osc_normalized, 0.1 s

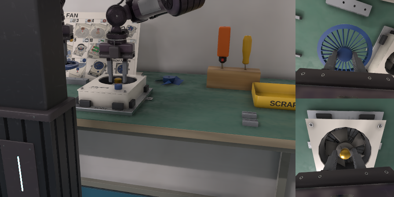R 326 -42 65, -1 0 -100, 11 -99 0, 37. L 324 177 118, 0 0 -100, 18 -98 0, 37. Base. Camera -676 -403 337, 92 24 -31, 25 -97 0

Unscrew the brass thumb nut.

[0.002, -0.003, 0.001, 0.001, 0.010, -0.340, 0.34, 0.000, 0.000, 0.000, 0.000, 0.000, 0.000, 0.50, 0.000, 0.000, 0.000]
